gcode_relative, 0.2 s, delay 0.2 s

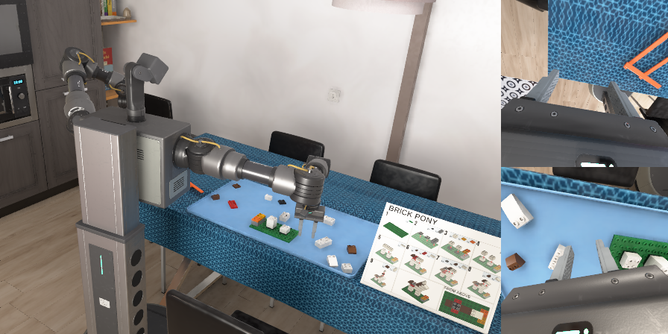R 293 -605 70, 0 1 -100, -23 97 1, 39. L 450 350 188, 0 0 -100, -17 -99 0, 85. Base. Camera -1214 -963 1025, 84 34 -41, 40 -91 7

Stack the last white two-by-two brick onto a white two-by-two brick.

T1 G91 G1 X-15.0 Y-39.8 Z-3.0 A-0.3 B0.3 C-16.3 S39.5
